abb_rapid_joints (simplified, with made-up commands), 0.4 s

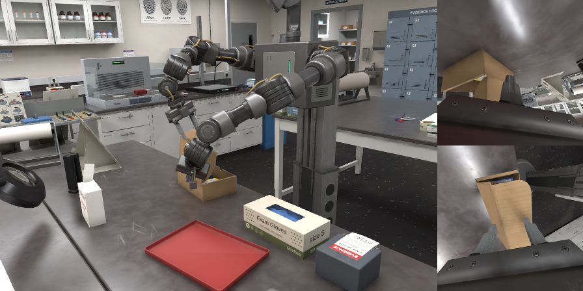R joints 103 -6 -122 56 -73 50 57, 555 -31 246, -35 12 -93, -94 -7 34, 57. L joints 80 18 -115 51 -32 48 13, 637 108 109, -11 -70 -70, 79 -49 36, 0. Torso joints 937. Base. Camera 1117 1215 582, -46 -84 -28, -87 49 -4
T_ROB_R: MoveAbsJ [102.6,-5.7,-122.1,55.5,-73.0,50.2,57.3], v10, fine, tool0;
T_ROB_R: g_MoveTo 56.7;
T_ROB_L: MoveAbsJ [80.1,18.2,-115.3,50.8,-32.0,47.5,12.6], v10, fine, tool0;
T_ROB_L: g_MoveTo 0.0;
Set_torso [936.5];
Set_base [0.0,0.0,0.0];

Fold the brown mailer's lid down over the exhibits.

T_ROB_R: MoveAbsJ [100.5,-3.6,-118.9,59.1,-71.6,43.7,59.7], v60, fine, tool0;
T_ROB_R: g_MoveTo 51.1;
T_ROB_L: MoveAbsJ [80.1,18.1,-115.3,50.8,-32.0,47.5,12.6], v10, fine, tool0;
T_ROB_L: g_MoveTo 0.5;
